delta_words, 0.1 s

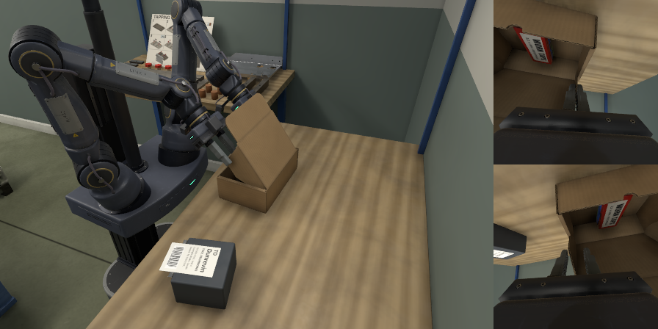R -57 483 731, 62 70 -35, 54 -6 84, 30. L 50 490 910, 64 69 -33, 40 6 92, 2. Base. Camera 1471, -2 57 82, 100 3 0

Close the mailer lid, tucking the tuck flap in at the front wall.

R left 18 up 21 away 10 tipaway 0 open 3 L right 0 tipaway 0 close 2 B500500500
